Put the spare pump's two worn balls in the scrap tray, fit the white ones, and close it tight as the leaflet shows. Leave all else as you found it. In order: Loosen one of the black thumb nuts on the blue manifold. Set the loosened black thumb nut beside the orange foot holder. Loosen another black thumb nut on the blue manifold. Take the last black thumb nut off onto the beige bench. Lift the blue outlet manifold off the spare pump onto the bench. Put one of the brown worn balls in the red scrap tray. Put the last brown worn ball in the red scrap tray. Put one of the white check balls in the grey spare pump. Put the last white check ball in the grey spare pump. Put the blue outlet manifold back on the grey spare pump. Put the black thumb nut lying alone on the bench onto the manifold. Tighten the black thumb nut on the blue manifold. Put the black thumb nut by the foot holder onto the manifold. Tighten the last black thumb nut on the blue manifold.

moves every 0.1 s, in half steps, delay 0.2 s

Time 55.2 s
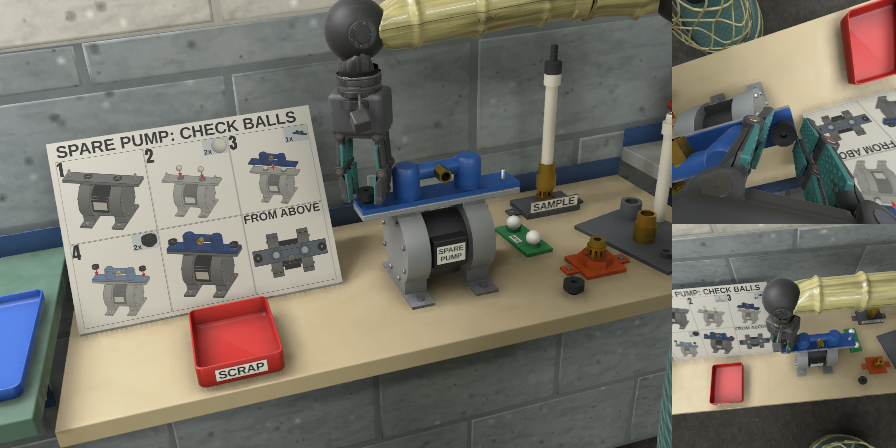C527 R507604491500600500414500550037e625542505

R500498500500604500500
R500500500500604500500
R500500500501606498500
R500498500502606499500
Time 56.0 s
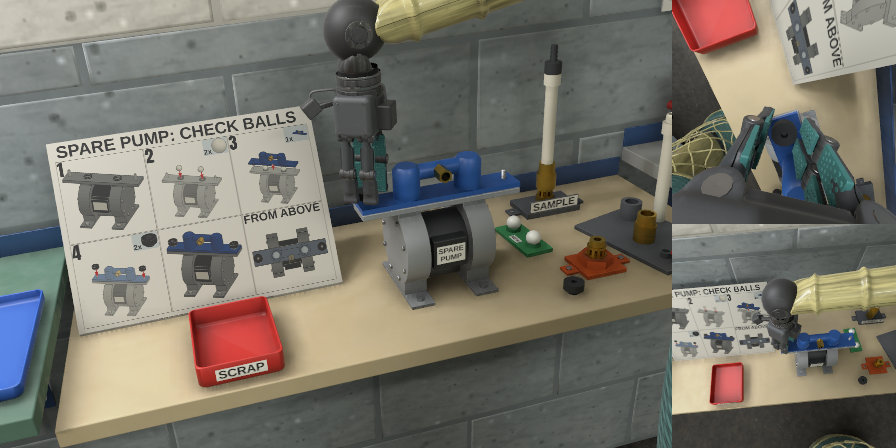C527 R507604491500600500553500585037e623523494

R501498498502606501500e487448453
R500500500500604500500
R500500500500604500500
R499500502500606500500
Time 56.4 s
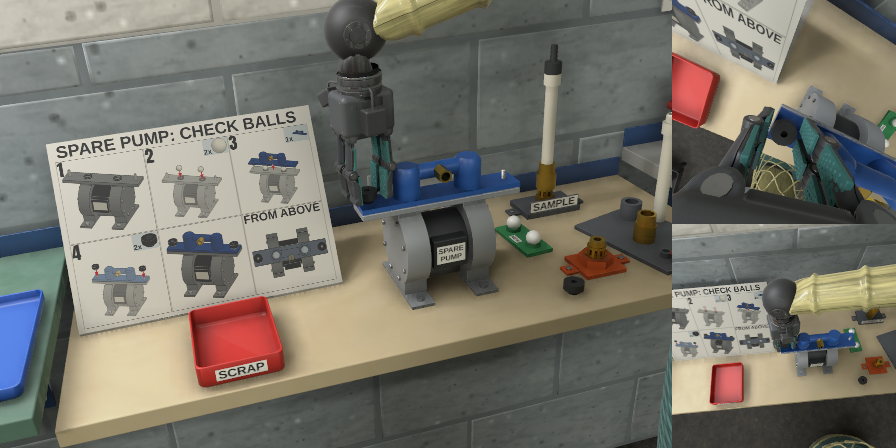C527 R507604491500600500598500521037e621513485

R500498500502606499500e477452438
R502498501502606499500
R501498498500604500500
R500500500500590500500
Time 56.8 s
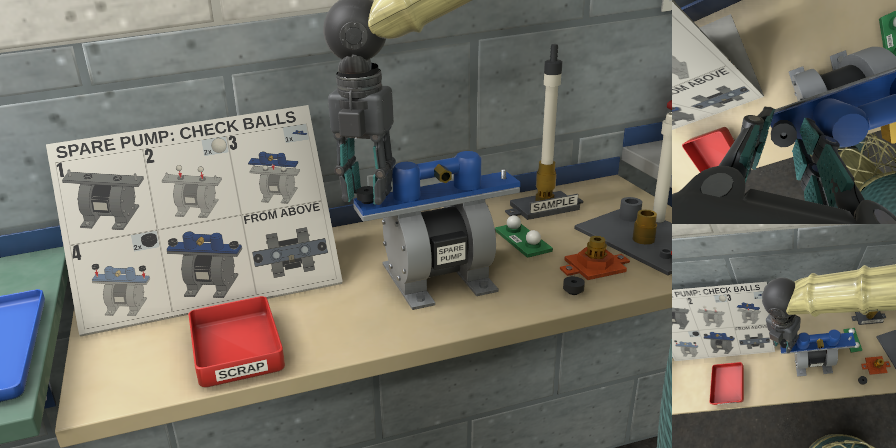C527 R507604491500600500583500445037e616503472

R499500502500552500500
hold
R502500501
hold
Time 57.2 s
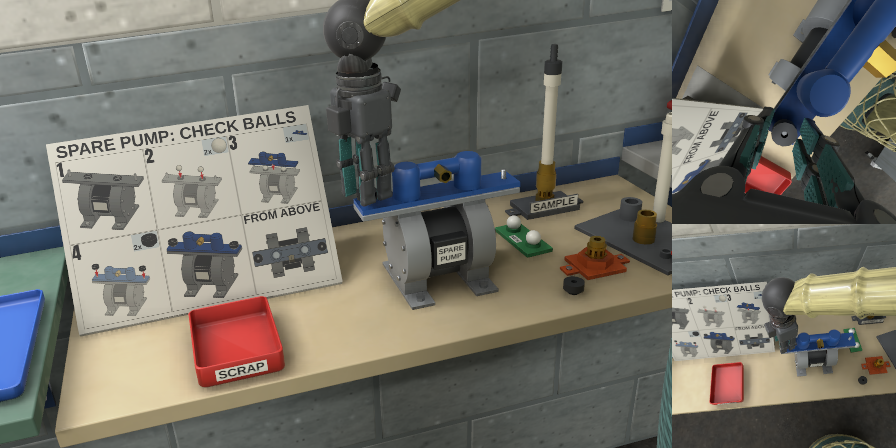C527 R506604491500600500553500415037e613499465

hold
R500500500500500500482
R500500500
hold
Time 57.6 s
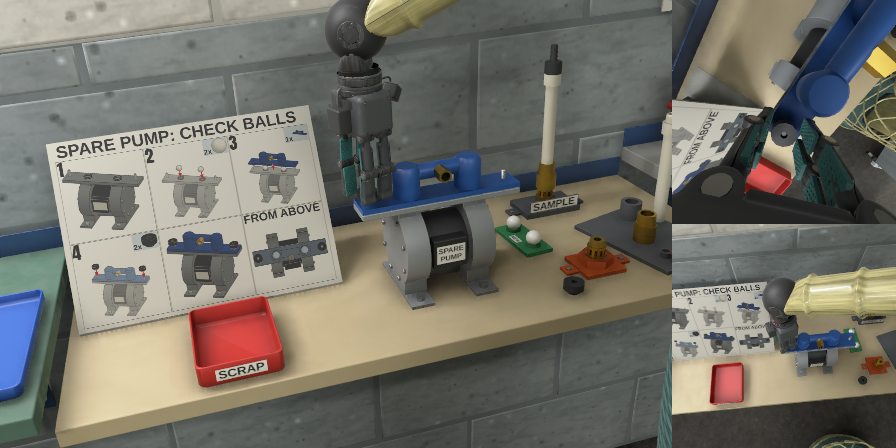C527 R507604491500600500553500415035e613499466

hold
hold
R500500500500468500500e505506512
R500500500500424500500
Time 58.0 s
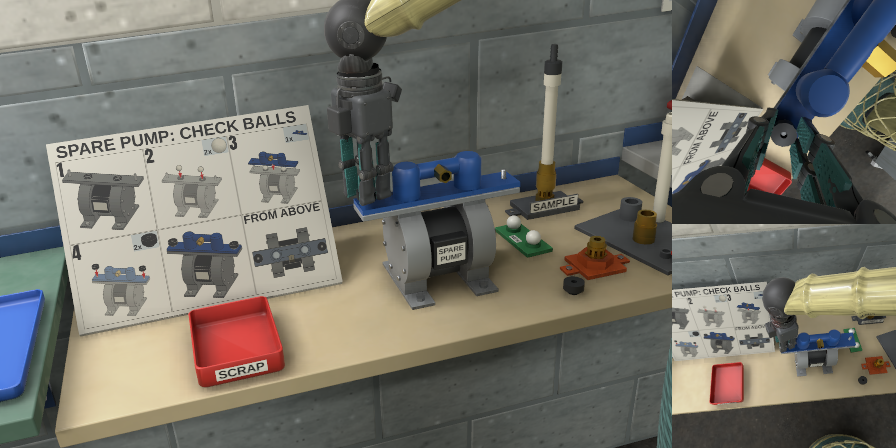C527 R507604491500600500553500415029e613499466

R500500500500400500500
R502500501500396500500
R502498501498394501500
R502498501498394501500
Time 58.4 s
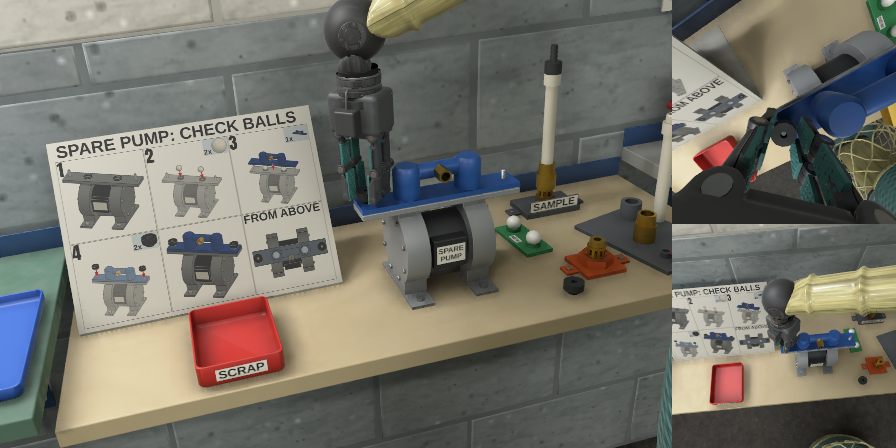C527 R507604491500600501594500466028e617505476

R502498501498394501500
R502498501498396499500e516546548
R502498501498396499500
R502498499498394499500
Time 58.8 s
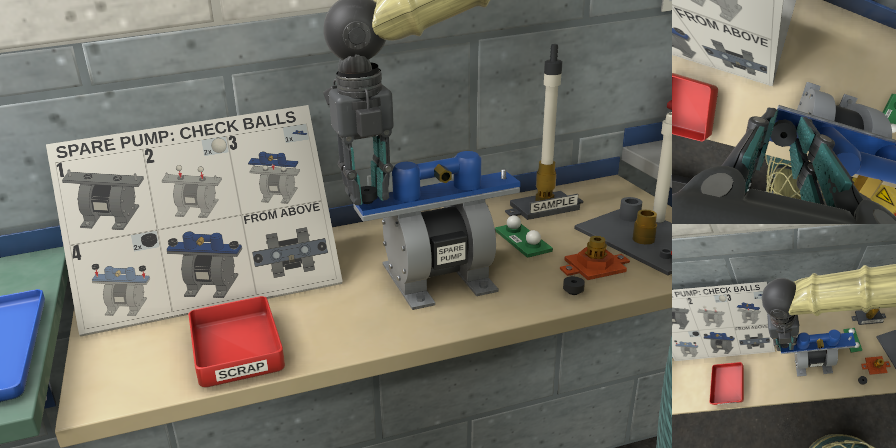C527 R507604491500600501590500544028e622516488

R502498499498394499500
R502498501498394499500
R502498501498394499500
R502498501498396499500
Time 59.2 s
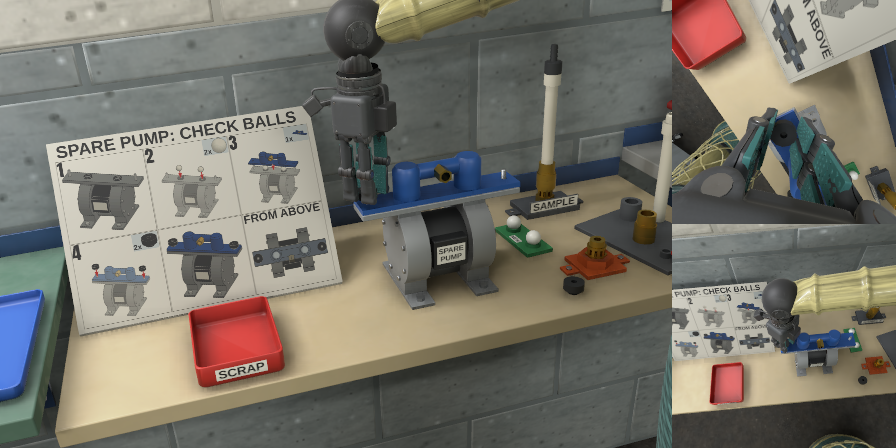C527 R506604491500600501531499595028e624526496

R502498501498396499500
R502498501498394499500
R502498501498394499500
R502498501498394499500
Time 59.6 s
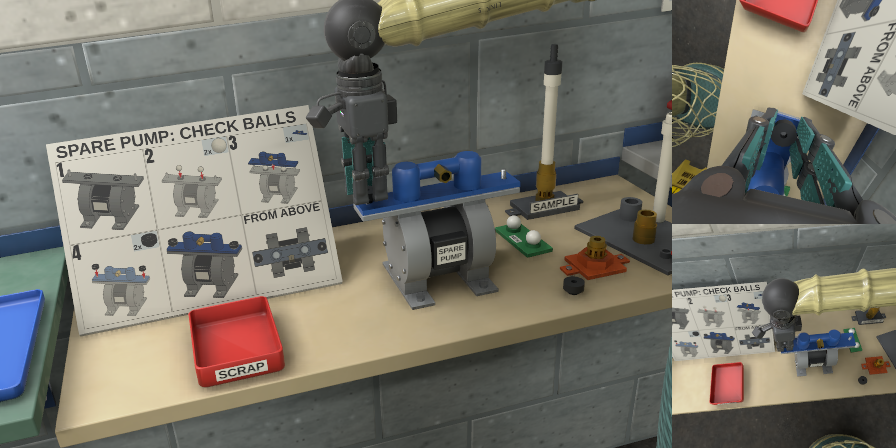C527 R507604491499600501454499589028e625536503

R502498501498394499500
R502498501498394499500
R502498501499394498500
R502498501499396498500
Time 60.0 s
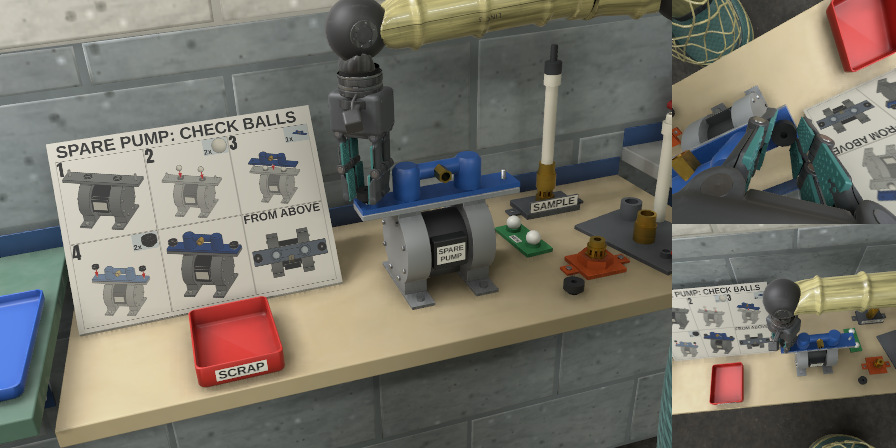C527 R507604491499600500404499529028e626546507

R500498500499396498500
R500498500501394498500
R500498500500394500500
R500498500500394500500
